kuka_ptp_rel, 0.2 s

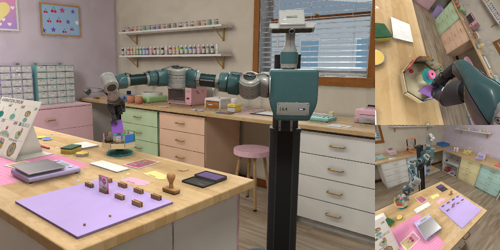R joints 51 100 -62 49 66 -108 106, 108 -789 176, -10 11 -99, -96 -29 6, 0, tips 14 39 124, 23 50 125, 6 52 125, -10 42 56, -22 42 51. Torso joints 629. Base. Camera 1809 -99 459, -97 -20 -16, -20 98 0

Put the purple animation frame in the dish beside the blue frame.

PTP_REL {A1 -0.14, A2 -0.52, A3 -0.67, A4 -0.64, A5 0.32, A6 0.40, A7 0.57}
